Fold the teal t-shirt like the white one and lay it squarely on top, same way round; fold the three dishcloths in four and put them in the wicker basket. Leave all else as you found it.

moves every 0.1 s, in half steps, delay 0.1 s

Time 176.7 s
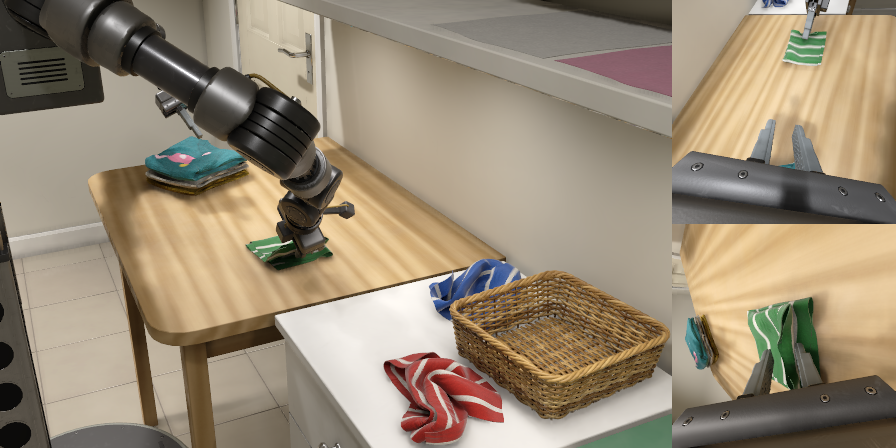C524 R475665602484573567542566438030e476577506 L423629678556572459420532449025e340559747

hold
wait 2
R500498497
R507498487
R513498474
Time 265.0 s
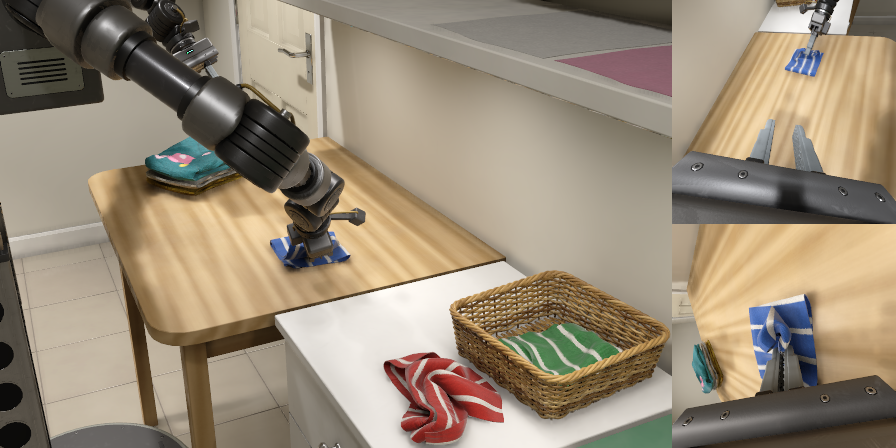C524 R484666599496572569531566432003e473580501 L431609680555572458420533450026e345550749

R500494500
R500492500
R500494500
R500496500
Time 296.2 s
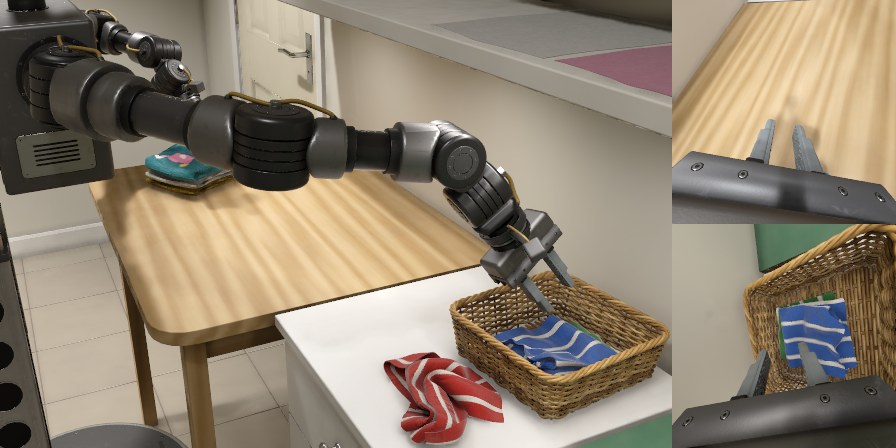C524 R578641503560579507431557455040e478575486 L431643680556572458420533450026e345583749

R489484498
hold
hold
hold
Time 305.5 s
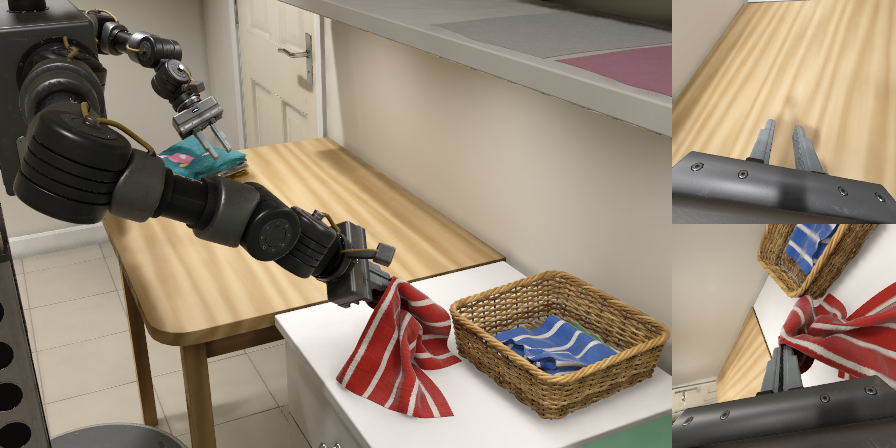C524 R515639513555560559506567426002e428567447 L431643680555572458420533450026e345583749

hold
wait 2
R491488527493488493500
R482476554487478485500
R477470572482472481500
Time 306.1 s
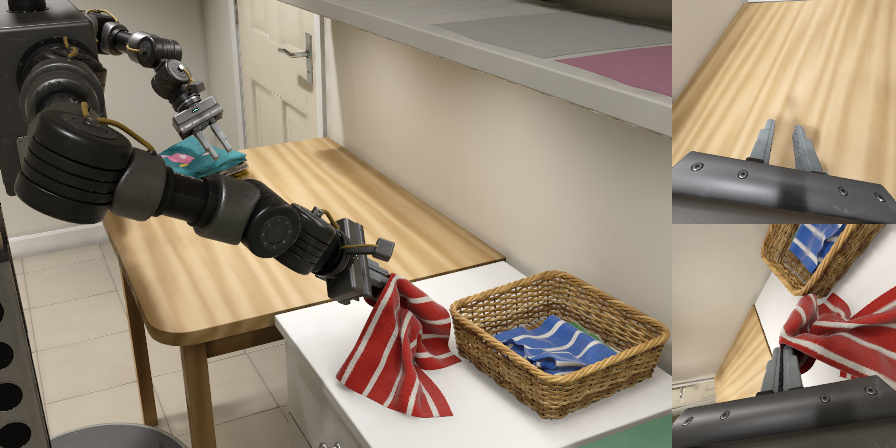C524 R514638516553560560512565425002e428567447 L431643680555572458420533450026e345583749

R476472576482472481500
R474476575482470481500
R474478575482470481500
R474480572484470482500
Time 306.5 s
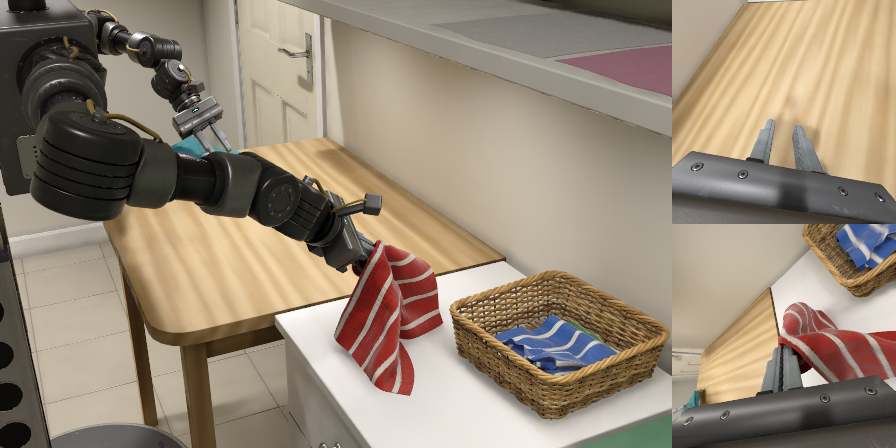C524 R509633531550561562535552422002e431567448 L431643680556572458420533450026e345583749

R474484569487470482500
R474486569492468482500
R473486570497466483500
R473486570498466485500
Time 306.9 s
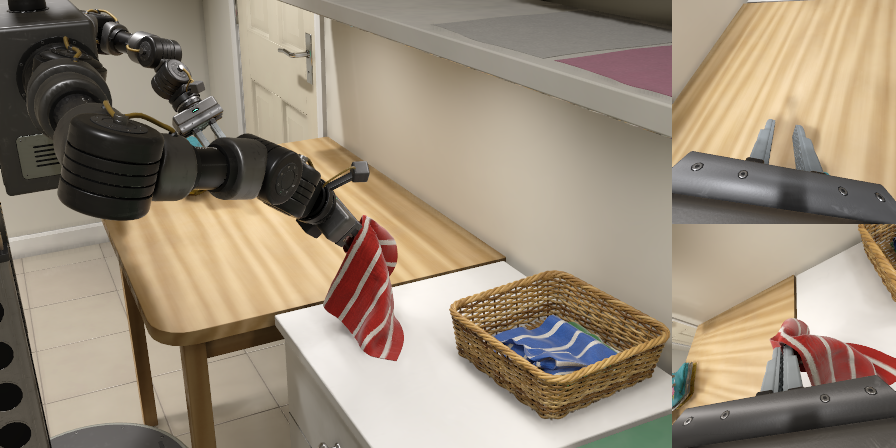C524 R504629545543560567556540428002e437568450 L431643680556572458420533450026e345583749

R471488569498466485500
R471488569498466485500
R470488570499464483500
R469490572499464483500
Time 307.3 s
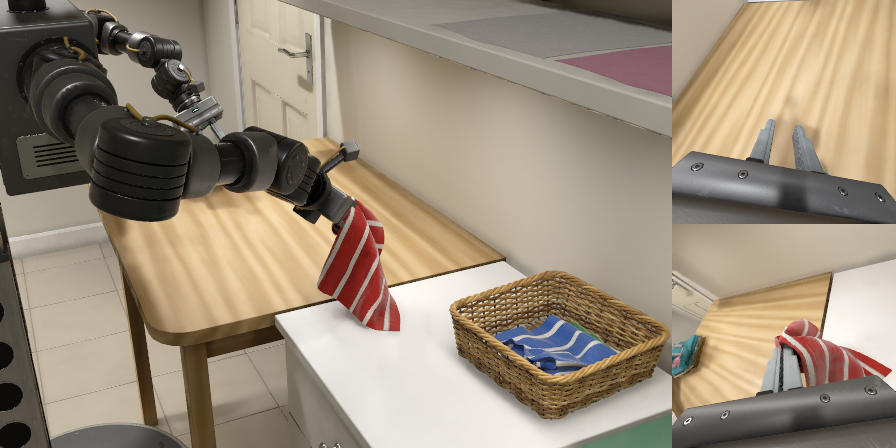C524 R499627559533557575576532443002e443570454 L431643680555572458420533450026e345583749

R467492571498464485500
R464494571498466485500e551506534
R464494568498466485500e548506536
R460496569502470483500e545508537
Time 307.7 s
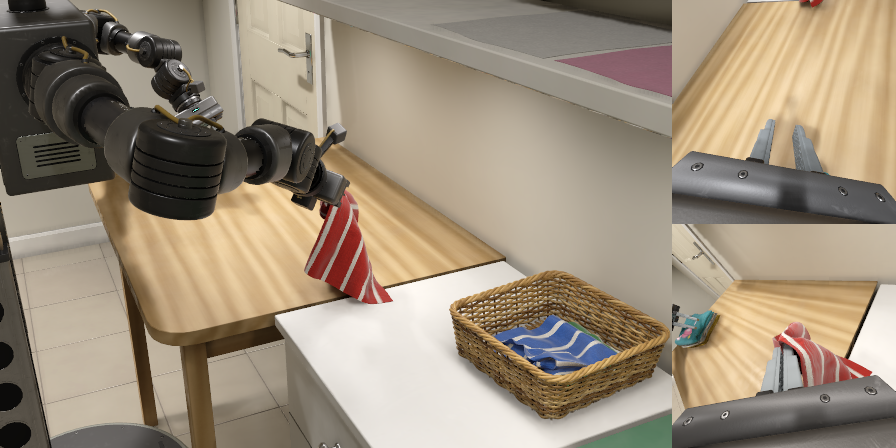C524 R492626573520555581590522463002e452573459 L431643680555572458420533450026e345583749

R456498568505472483500e539516534
R456498568506474481500e540518537
R456498568506474481500e540520537
R453498568508474483500e540522542
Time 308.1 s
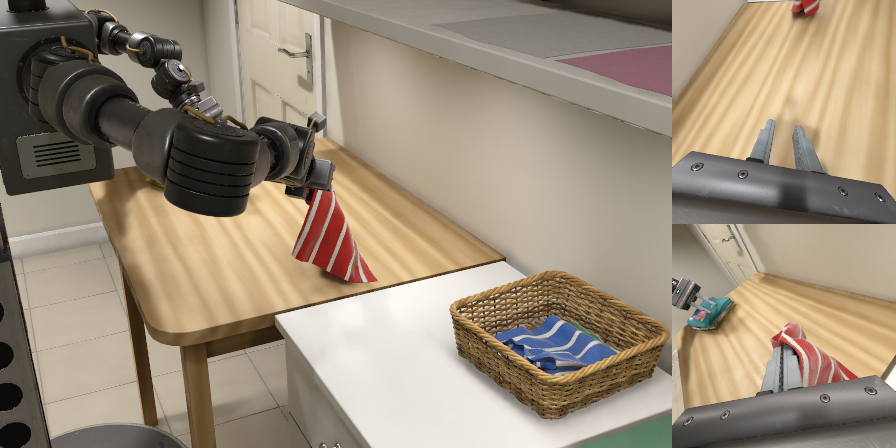C524 R484625587510551585598511482002e461575466 L431643680555572458420533450026e345583749

R450498568508474483500e540522545
R451498564507476484500e538520547
R455498560507478484500e537516548
R464498548505482486500e530514541
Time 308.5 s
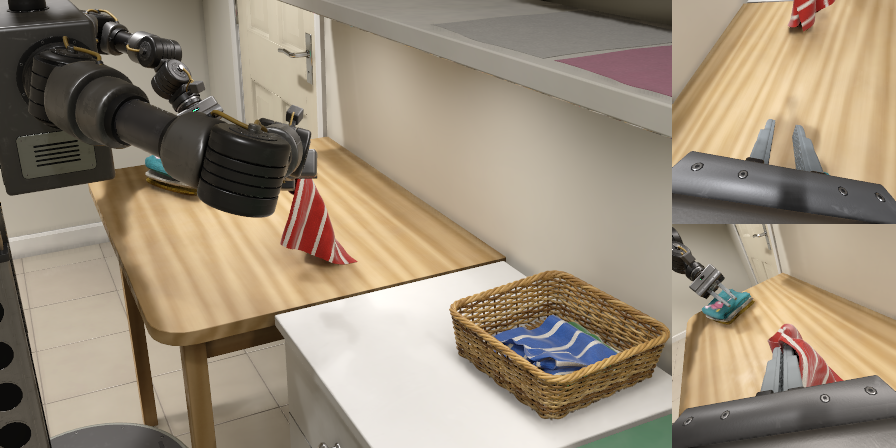C524 R474625600501546589600500499002e469579475 L431643680556572458420533450026e345583749

R470500535504486490500
R484500518
R495500506501498499500
hold
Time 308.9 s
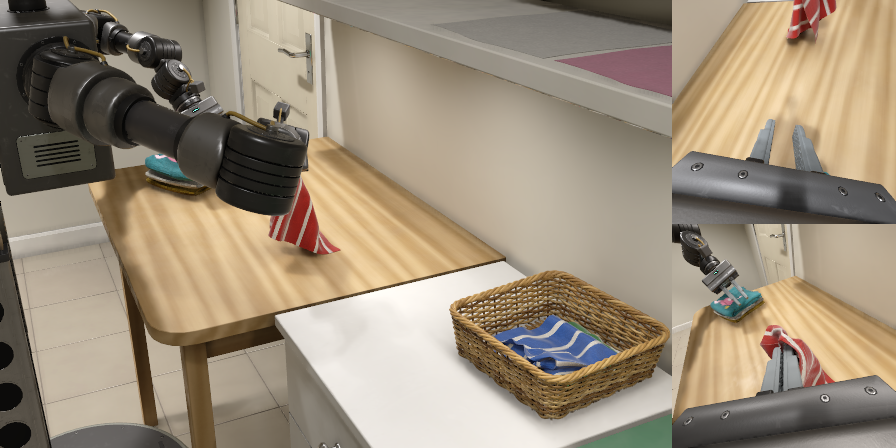C524 R469625606496544590600494507002e474582482 L431643680555572458420533450026e345583749

hold
R500500500
R500494500 L500496500
R500484500e500484500 L500484500e500484500
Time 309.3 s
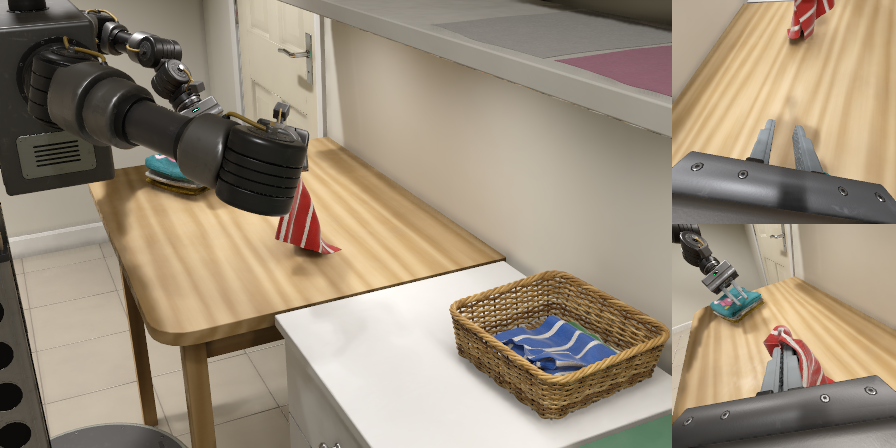C524 R469625606497544590600494507002e474582482 L431643680555572458420533450026e345583749

R500468500e500468500 L500468500e500468500
R499456499e500456500 L500454500e500454500
R499446499e500452500 L499446499e499450501
R500446500e500450500 L500446500e499450501
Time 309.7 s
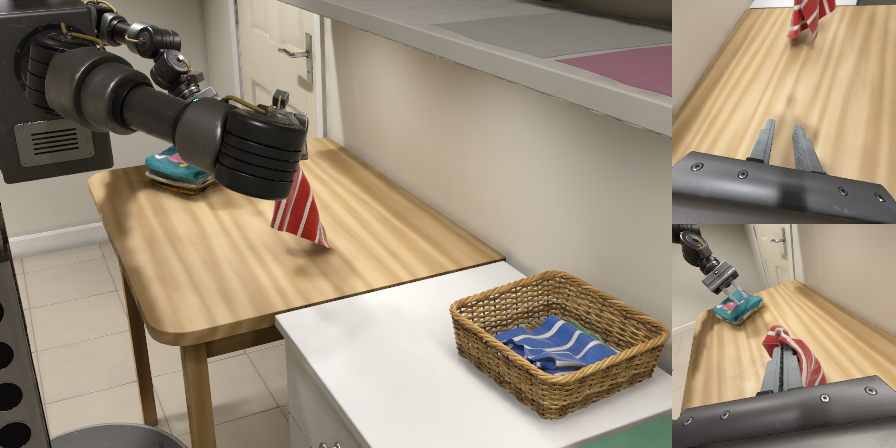C524 R469618606497544590600494507002e474576482 L431636680556572458420533450026e345578749

R500448500e500450500 L500448500e500452500
R500450500e500452500 L500450500e500452500
R500452500e500454500 L500454500e500452500
R500452500e500452500 L500452500e500452500
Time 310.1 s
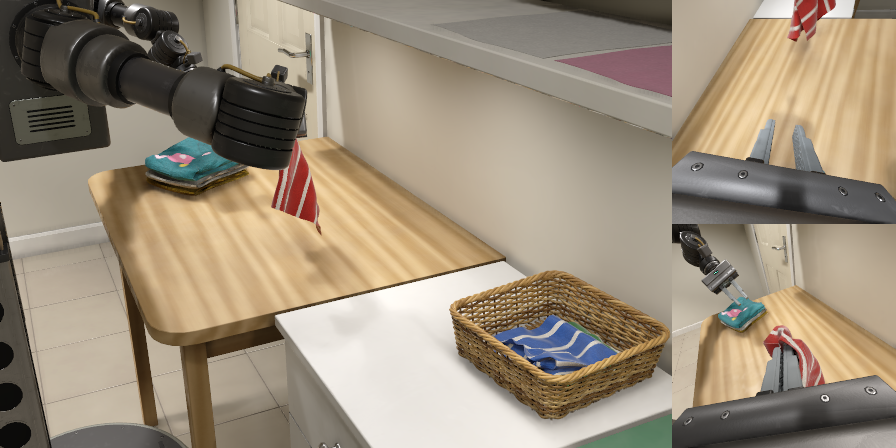C524 R469607606497544590600494507002e474566482 L431626680556572458420533450026e345568749

R500452500e500452500 L500452500e500452500
R500454500e500454500 L499454499e500454500
R500456500e500456500 L500456500e500454500
R500456500e500454500 L500456500e500454500
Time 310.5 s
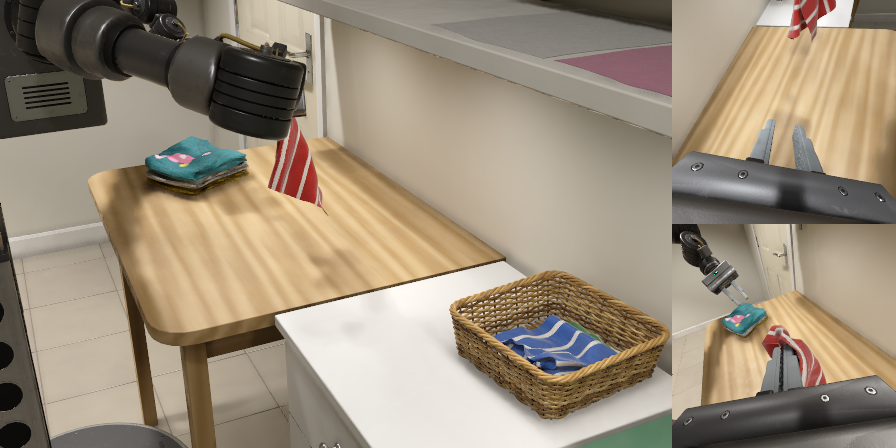C524 R469598606497544590600494507002e474557482 L431616680555572458420533450026e345558749

R500462500e501456501 L500462500e500458500
R500474500e501468501 L500474500e499468499
L500488500
hold
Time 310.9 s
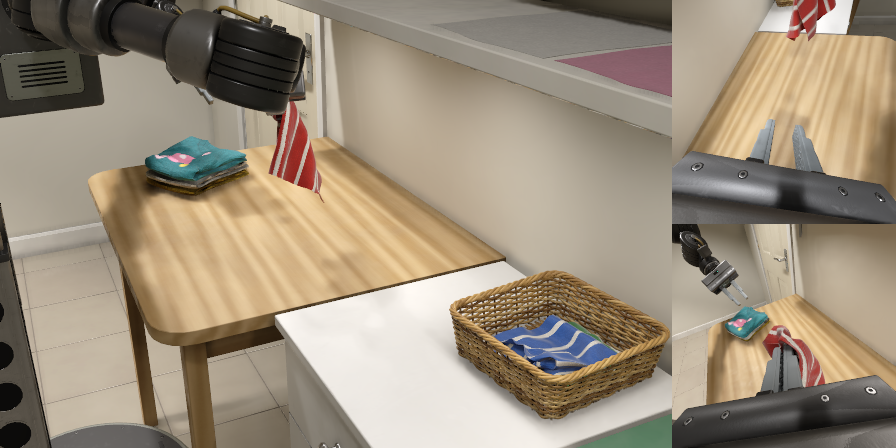C524 R469591606497544590600494507002e474549482 L431610680556572458420533450026e345550749

hold
hold
hold
hold
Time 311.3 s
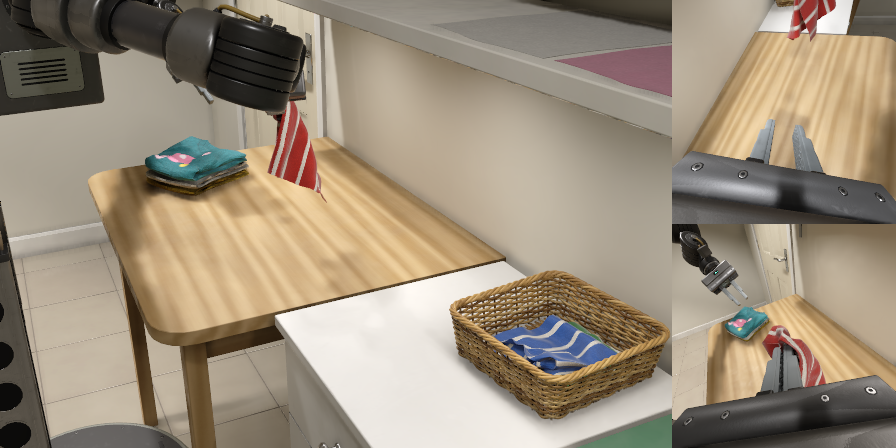C524 R469592606497544590600494507002e474548482 L431610680555572458420533450026e345549749

hold
hold
hold
hold
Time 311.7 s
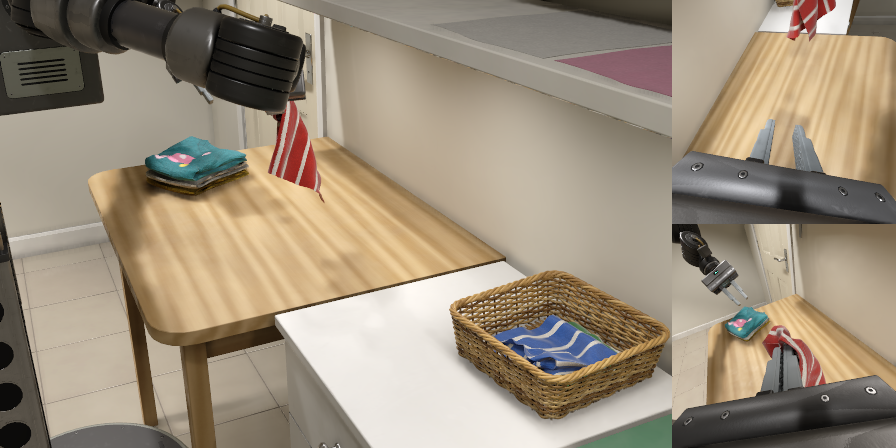C524 R469591606497544590600494507002e474548482 L431610680555572458420533450026e345549749

hold
hold
hold
hold
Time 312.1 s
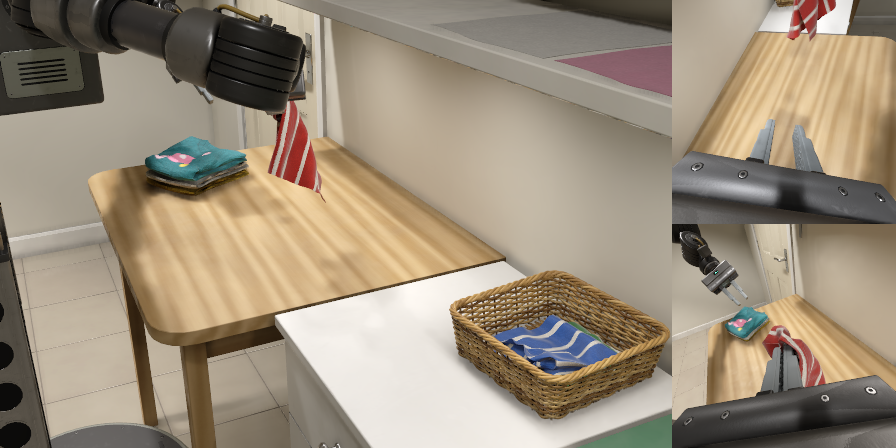C524 R469591606497544590600494507002e474548482 L431610680556572458420533450026e345549749

hold
hold
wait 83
L505502491494502500503
L514504483487504499500
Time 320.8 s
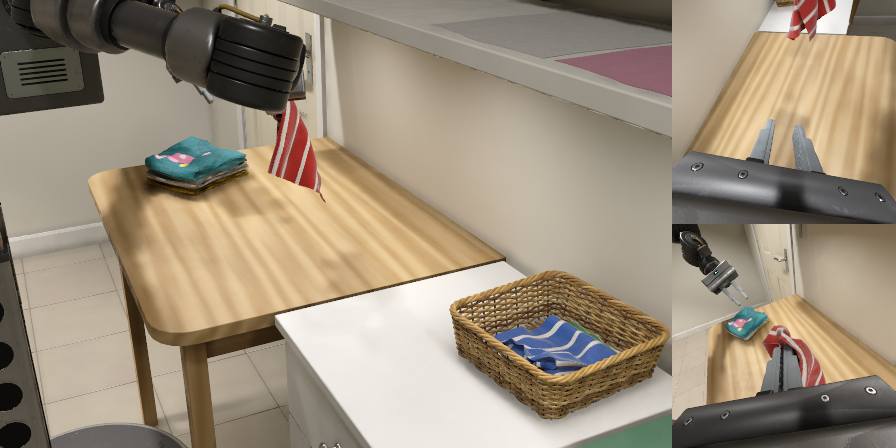C524 R469591606497544590600494507002e474548482 L431610680555572458420533450026e345549749

L522506471480506498500
L528506464474506498500
L532508456470508500500
L535510453467510500500
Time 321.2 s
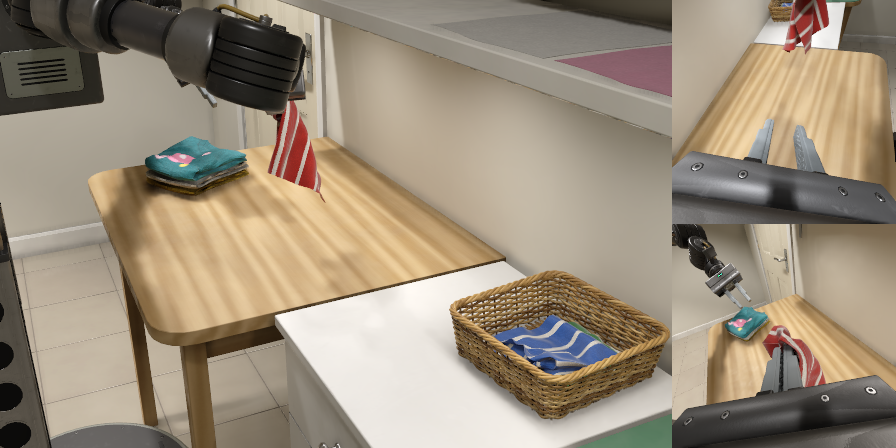C524 R469591606497544590600494507002e474548482 L435611675554566448418527449029e348553748

L536514449466510501500
L536514449465510500500
L535514451466510498500
L534514449466510498500
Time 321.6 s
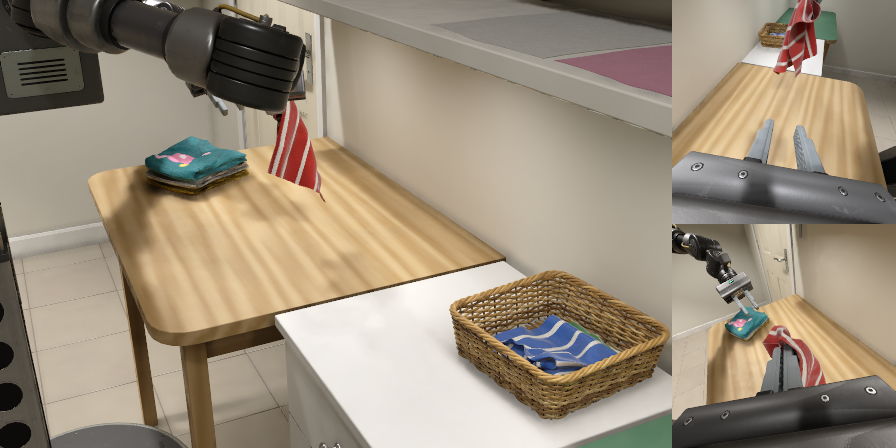C524 R469591606497544590600494507002e474548482 L442613665550552431415515450029e355561745

L532516448467508500500e544544476
L533518446467508500500e546548471
L533518446469510498500
L533518446469512495500
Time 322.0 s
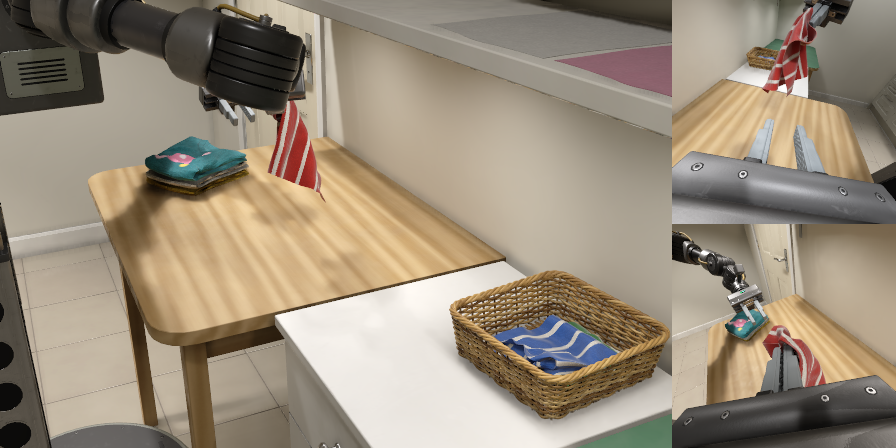C524 R469591606497544590600494507002e474548482 L449616655545534418412504453029e364570740

L533518446471514493500
L532520445473514491500
L532522445476512491500
L532524445476512491500
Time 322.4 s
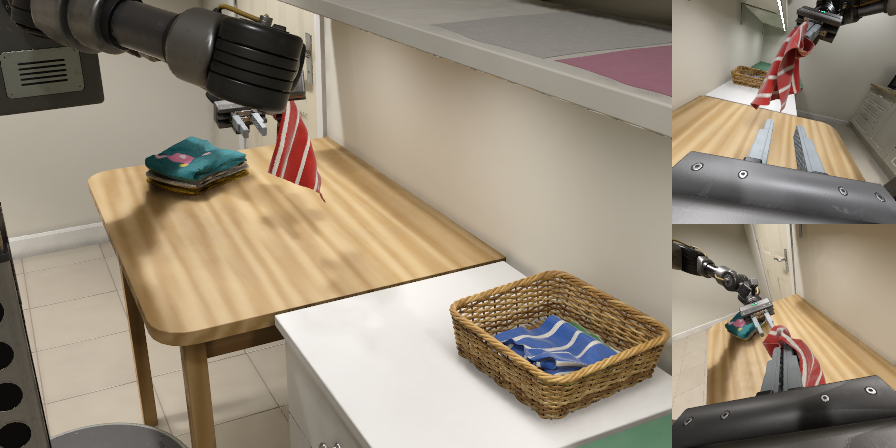C524 R469591606497544590600494507002e474548482 L455620644538515409408499462029e374582732

L533526444474514490500
L532526442474514490500
L529526445476512491500
L527524451479510494500
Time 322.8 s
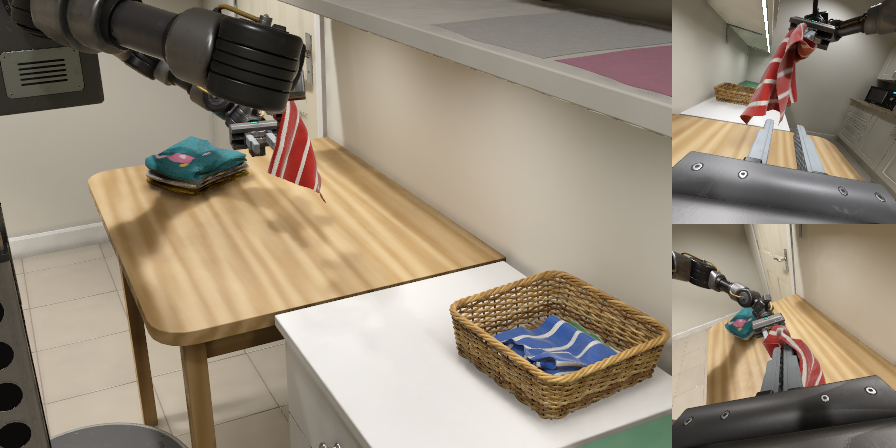C524 R469591606497544590600494507002e474548482 L462625633529496404404499471029e385592718

L521520460483508495500
L516514468487508496500
L508510483
hold
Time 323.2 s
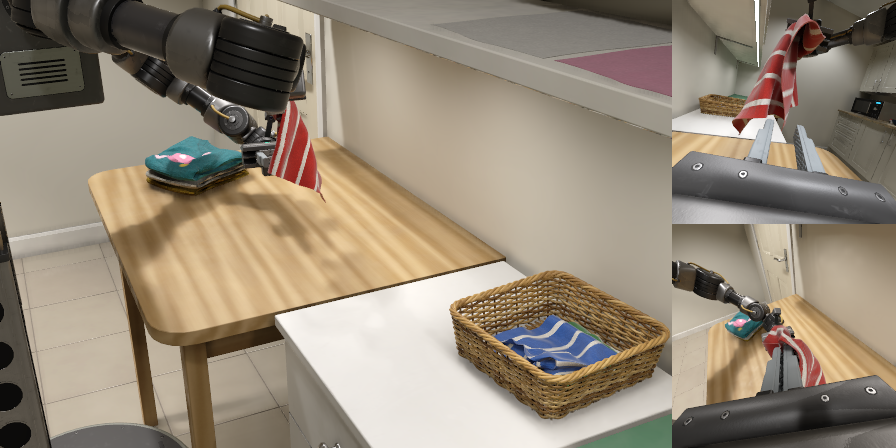C524 R469591606497544590600494507002e474548482 L466629624522482404403500478029e393599704

L500500500
L500498500499500499500
hold
L500500500
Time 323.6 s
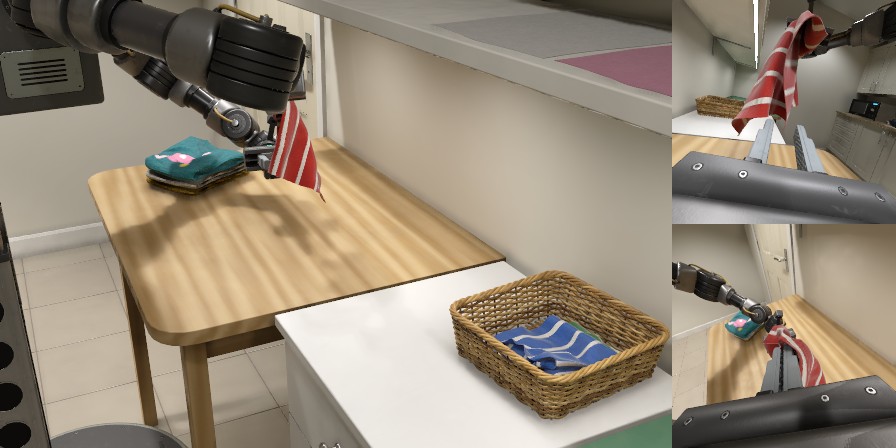C524 R469591606497544590600494507002e474548482 L467630624521481404402500478029e395599702

hold
hold
hold
hold
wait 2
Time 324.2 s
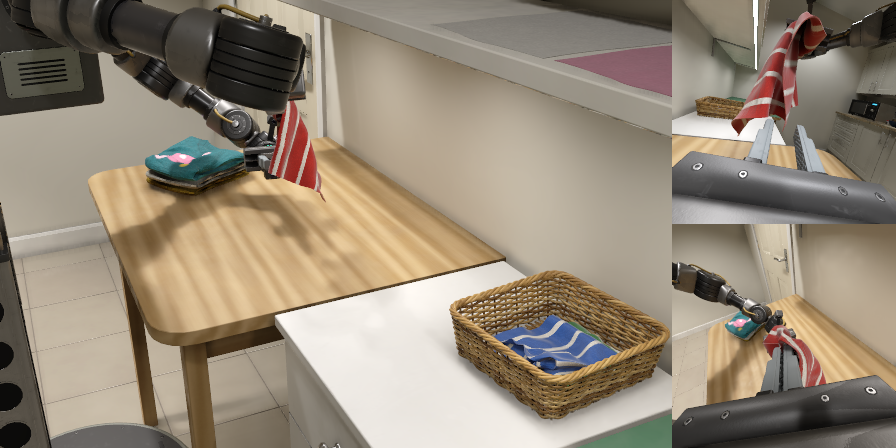C524 R469591606497544590600494507002e474548482 L467630624521481404402500478029e395599702

hold
hold
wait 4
L500500494
L501500487
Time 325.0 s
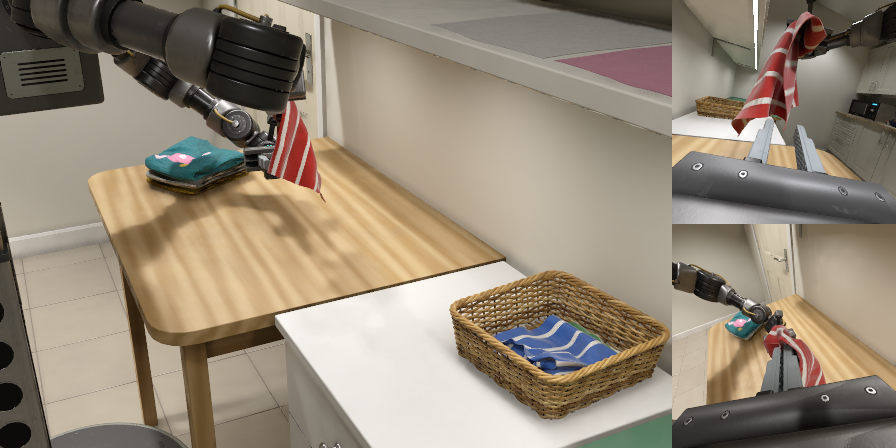C524 R469591606497544590600494507002e474548482 L467630624521481404402500478029e395599702

L501500479
L502498474
L503498470
L503498467
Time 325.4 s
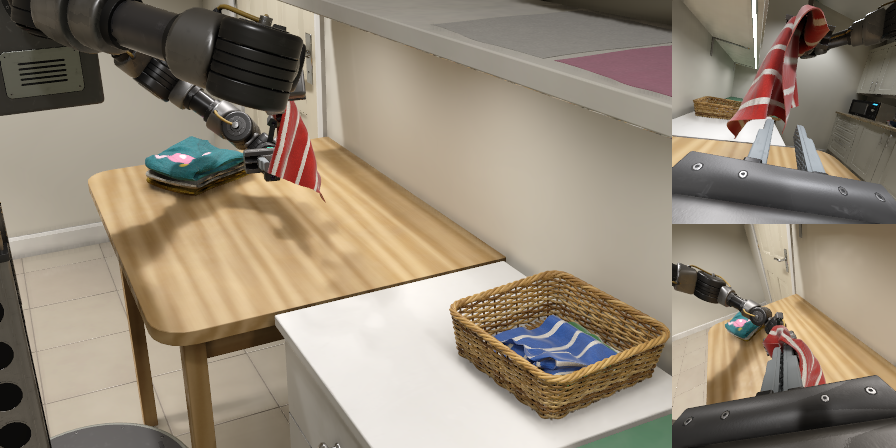C524 R469591606497544590600494507002e474548482 L467630620521481404402500479029e395600700

L502500469
L502500472
L502500477
L501498482
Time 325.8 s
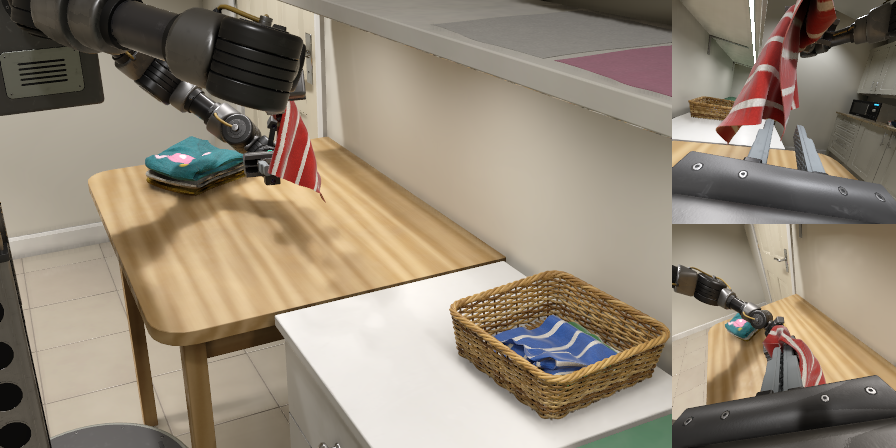C524 R469591606497544590600494507002e474548482 L468630614521481404402500478029e396601697

hold
hold
hold
L500500500500500500484
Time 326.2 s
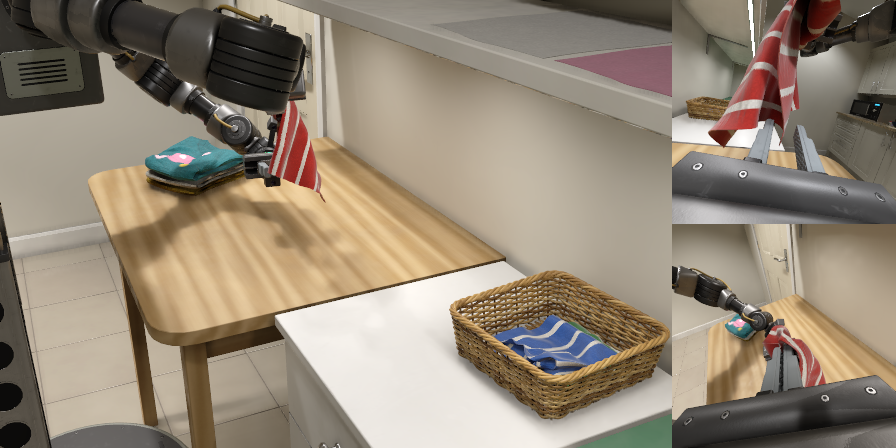C524 R469591606497544590600494507002e474548482 L468629612521481404402500478029e397601696

hold
hold
hold
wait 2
L499500501500500500487
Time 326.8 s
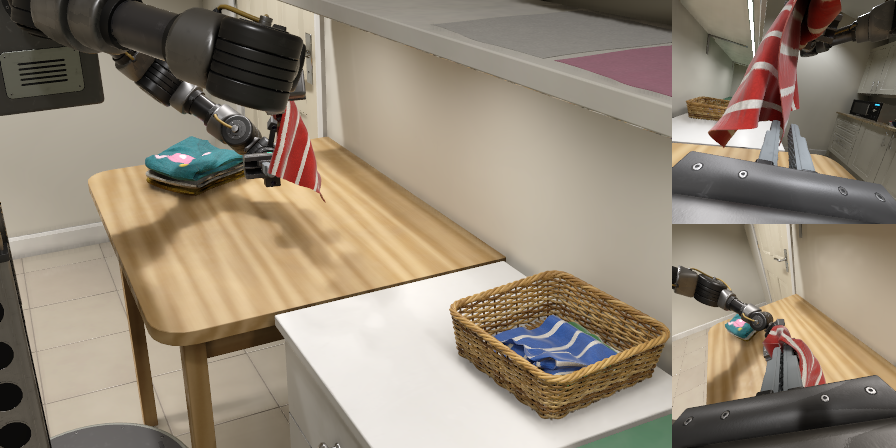C524 R469591606497544590600494507002e474548482 L468630612521481404402500479013e397601696

hold
hold
hold
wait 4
R500500497500498500500 L497498503507496501500
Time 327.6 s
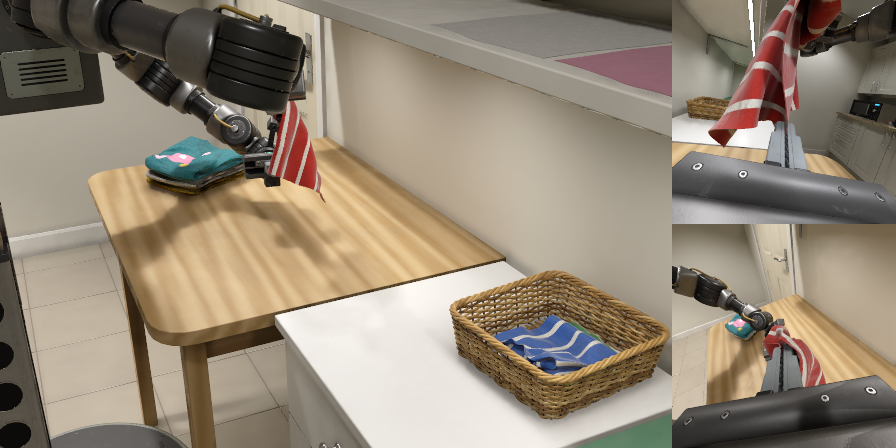C524 R469591606497544590600494507002e474548482 L468630612521481404402500478002e397601696

R498502493499496499500 L495494509513494501500
R500504489500496497500 L489488515520490502500
R498504485500494497500 L485484519526488502500
R498506482500494497500 L481482520528486502500e473464570
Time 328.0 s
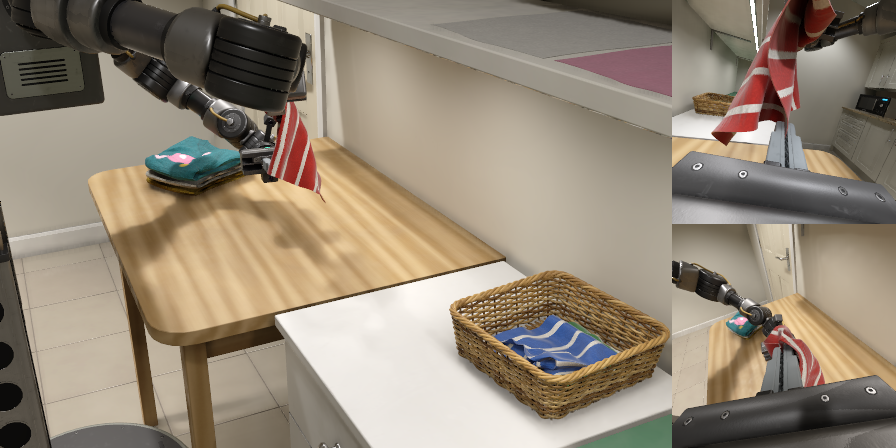C524 R469592605495544589599493509002e473548481 L467629613525488404403501475002e394600702

R498506479499492499500 L479480519531486502500e476458567
R498508476499492499500 L479478516533484503500
R498508473498492496500 L478474515534484502500
R495512473498492496500 L476474514534484502500
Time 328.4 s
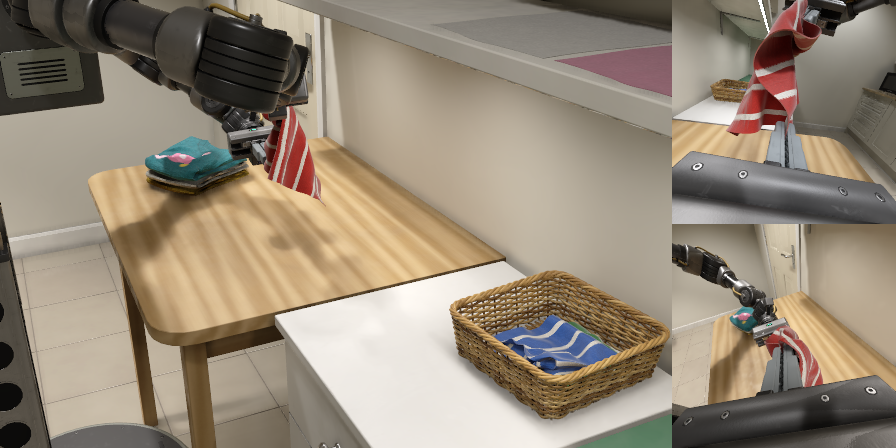C524 R469593601491545589599492514002e471547478 L463625617535509407406506466002e389592715

R495512473498492496500 L476474514533486503500
R493512472499490499500 L478472512531488507500
R495512470500490500500 L478472509533490512500
R495512468500488500500 L475470504532490516500
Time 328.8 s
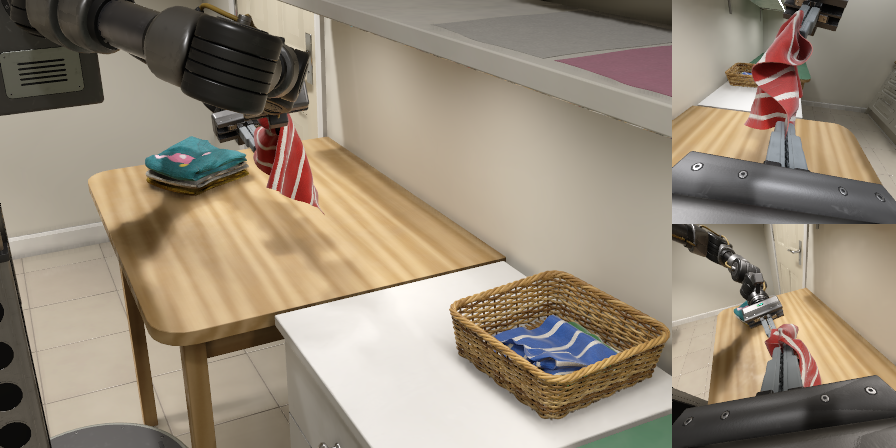C524 R468595595488546588598490519002e468547474 L458619619543530415410512459002e386585723

R493512466501488499500 L472470501530492517500
R490514466501488499500 L472468498529492516500
R488514469500488500500 L472468498527494515500
R489512474500490500500 L477474498523494513500
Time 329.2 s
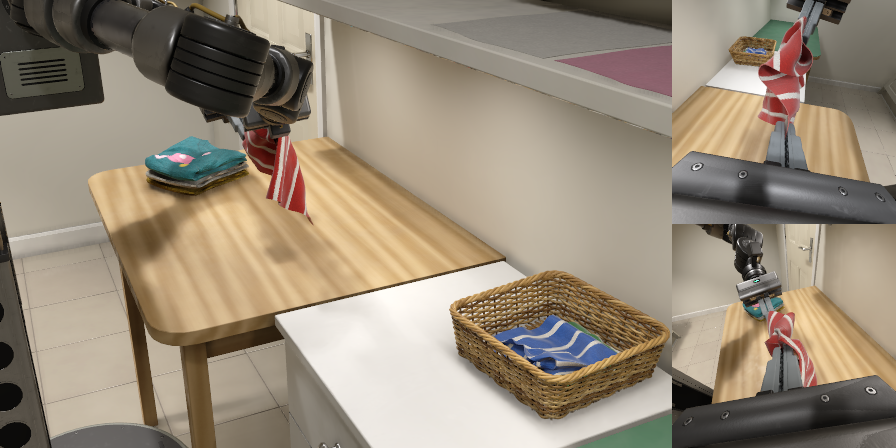C524 R467598589481545587596489527002e464546470 L453613620544552426411512456002e393573726

R494508480500492500500 L484482499517496511500
R497504489 L490490499
hold
hold
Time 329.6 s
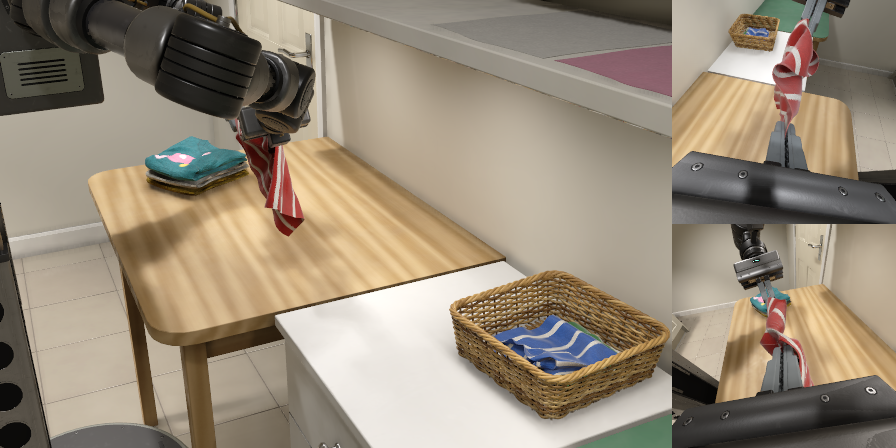C524 R465600585476545586594489532002e462546468 L449609620542563435412511454002e401564725

L500500500500500500500
hold
hold
hold
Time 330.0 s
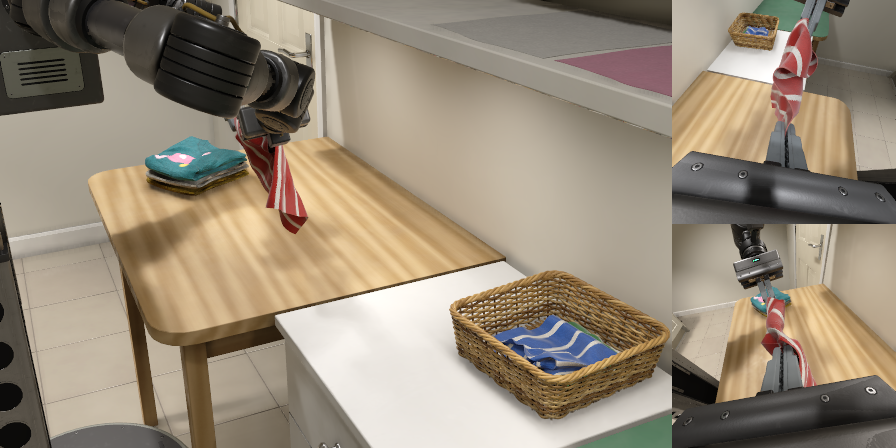C524 R465600585476546586594489532002e462546468 L449609620541564435412511454002e401564725

hold
hold
hold
hold
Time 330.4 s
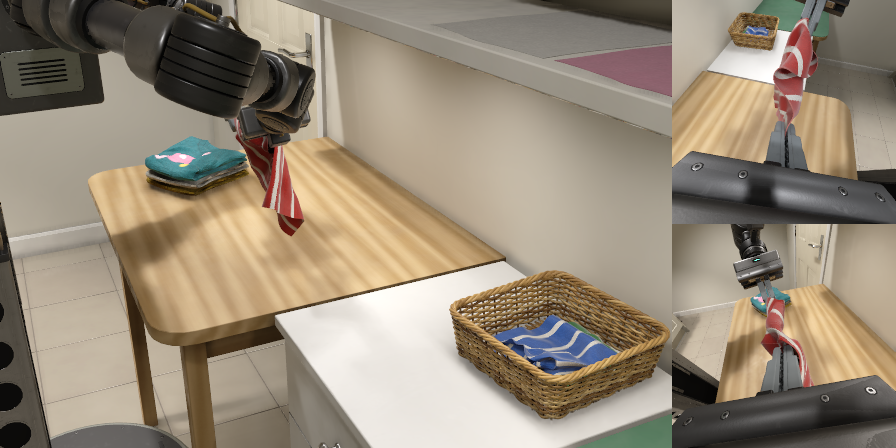C524 R465600585476546586594489532002e462546468 L449609620541564435412511454002e401564725

hold
hold
hold
hold
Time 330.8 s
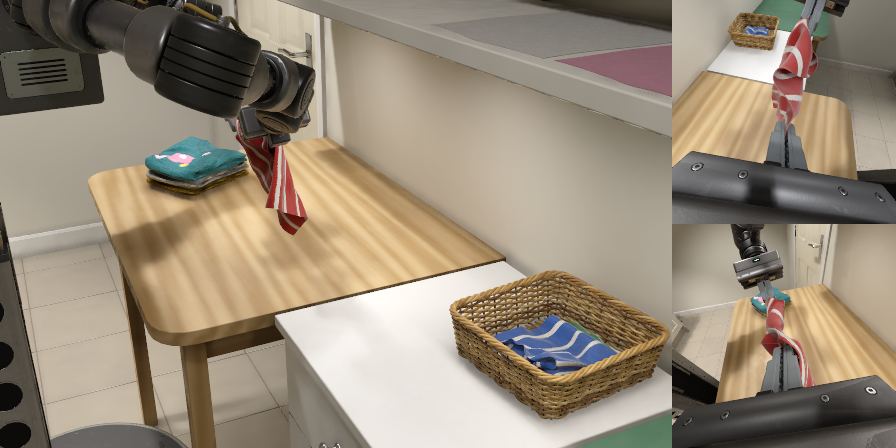C524 R465600585476546586594489532002e462546468 L449609619541564435412511454002e401564725

hold
hold
hold
hold
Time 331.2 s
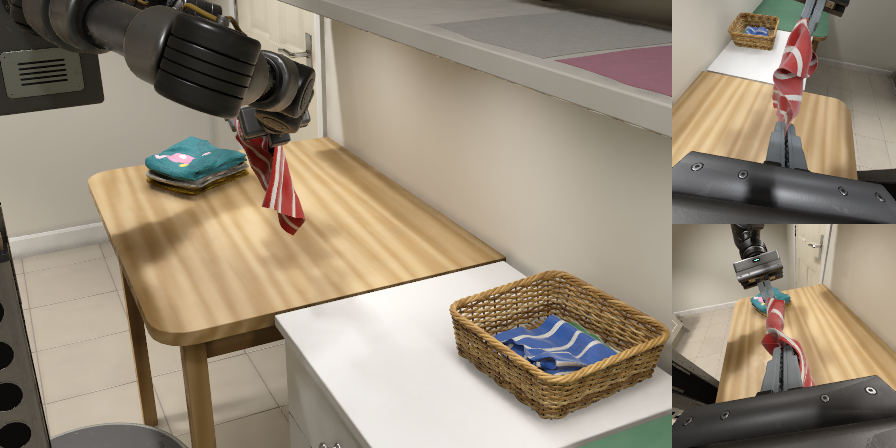C524 R465600585476546586594489532002e462546468 L449609620541564435412511454002e401564725

hold
hold
hold
hold
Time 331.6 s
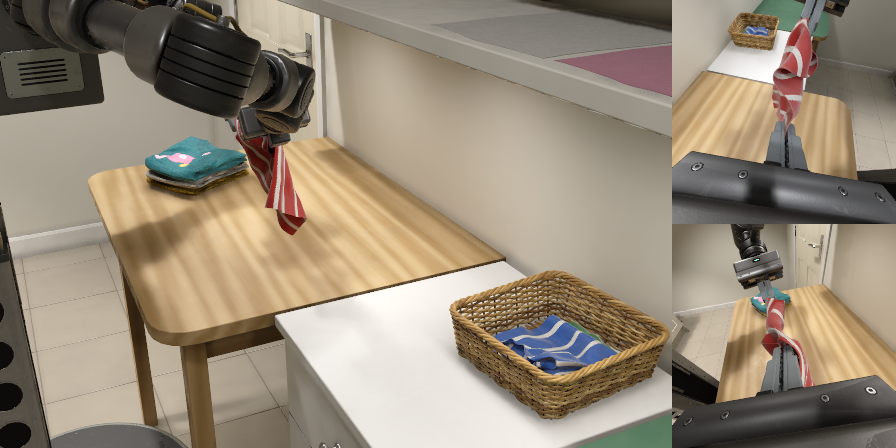C524 R465600585476546586594489532002e462546468 L449609620541564435412511454002e401564725

hold
hold
L496496510
L492494517
L491494522
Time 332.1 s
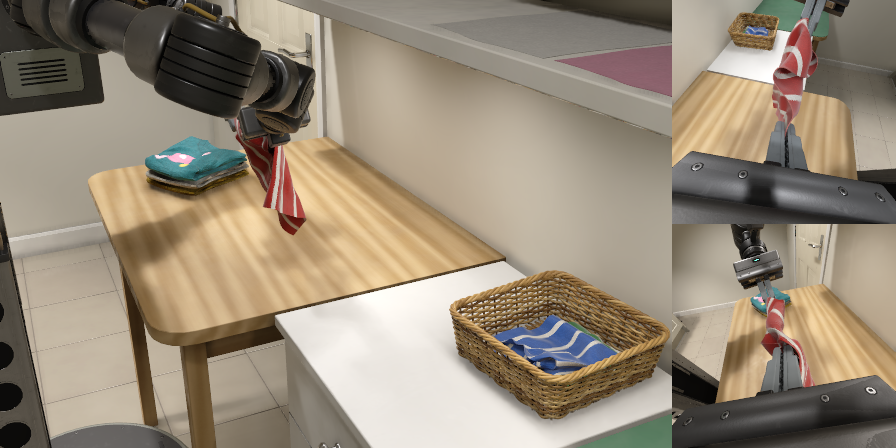C524 R465600585476546586594489532002e462546468 L449609620541564435412511454002e401563725

L491496519e486488515
L493498513
hold
hold
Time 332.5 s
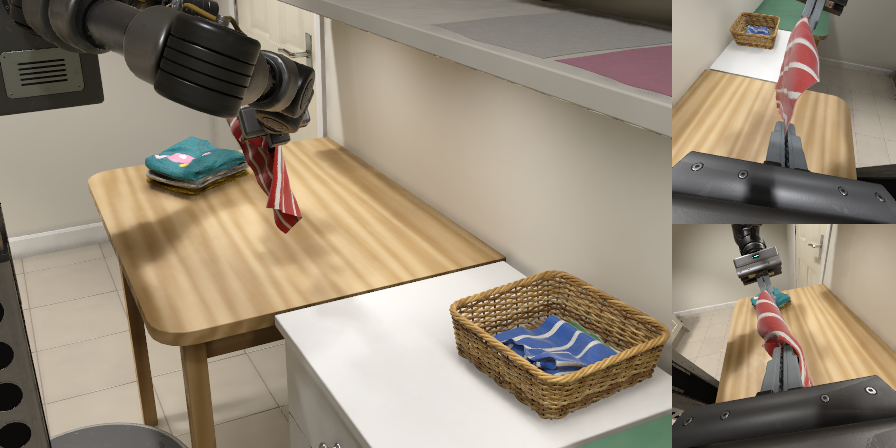C524 R465600585476546586594489532002e462546468 L447608624541564435412511454002e398562728

hold
L497498506
L495496512
hold
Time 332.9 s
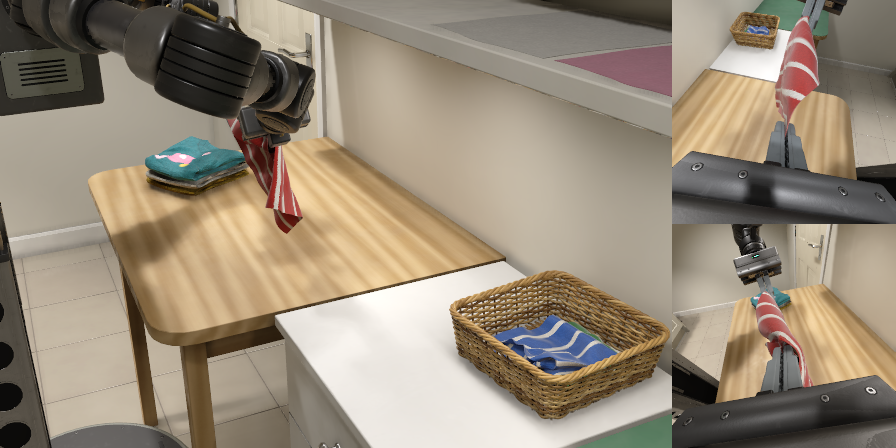C524 R465600585476546586594489532002e462546468 L447608624541564435412511454002e397561729

hold
hold
L500500500
hold
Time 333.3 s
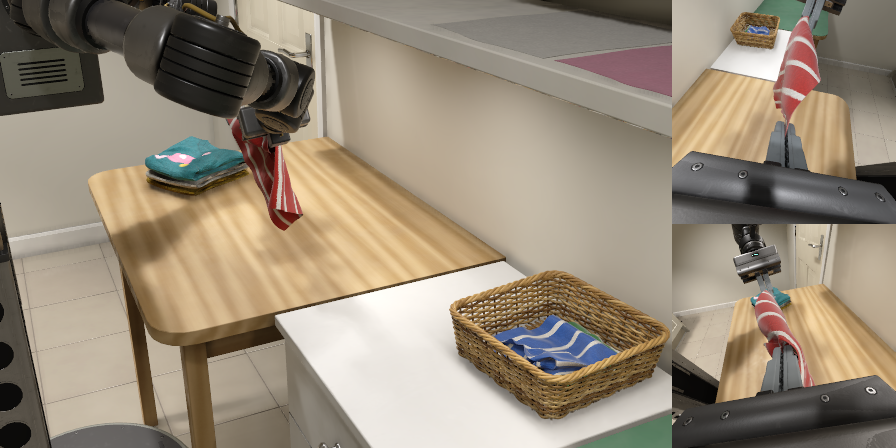C524 R465600585476546586594489532002e462546468 L447608625541564435412511454002e396561729

L497500503
L496498507
L495496512
L496496510
